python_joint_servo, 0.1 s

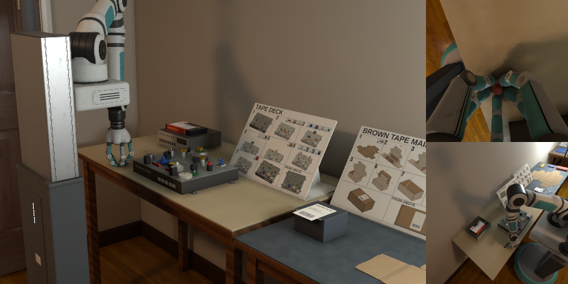R joints -44 56 130 1 -6 108, 286 220 815, 0 0 -100, 43 -90 0, 24, tips 0 -20 146, 19 -6 146, 12 16 146, -12 16 146, -19 -6 146. Torso joints 843. Base. Camera -733 -1685 1484, 60 75 -26, 78 -62 0
arm.servo_j([-0.771, 0.984, 2.261, 0.018, -0.105, 1.882])
arm.gripper.move(0.024)
arm.move_thumb(0.000, -0.020, 0.146)
arm.move_index(0.019, -0.006, 0.146)
arm.move_middle(0.012, 0.016, 0.146)
arm.move_ring(-0.012, 0.016, 0.146)
arm.move_little(-0.019, -0.006, 0.146)
torso.move(0.843)
base.move(0.000, 0.000, 0.000)

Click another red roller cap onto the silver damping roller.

arm.servo_j([-0.770, 0.986, 2.260, 0.017, -0.107, 1.883])
arm.gripper.move(0.023)
arm.move_thumb(0.000, -0.020, 0.147)
arm.move_index(0.018, -0.006, 0.146)
arm.move_middle(0.011, 0.015, 0.146)
arm.move_little(-0.018, -0.006, 0.146)
